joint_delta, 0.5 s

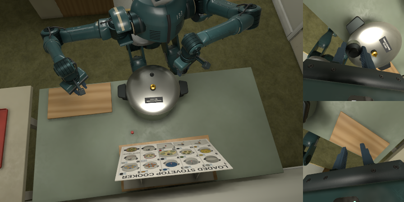R joints 92 102 -65 114 -79 115 -15, 269 -490 1042, 1 0 -100, 49 -87 1, 34. L joints 120 11 -89 91 -60 96 -77, 373 -21 1101, 0 0 -100, 37 -93 0, 37. Torso joints 335. Base. Camera 746 -326 1962, -31 13 -94, 36 93 1

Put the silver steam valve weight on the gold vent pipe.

L494271500304490481478491 B500500500
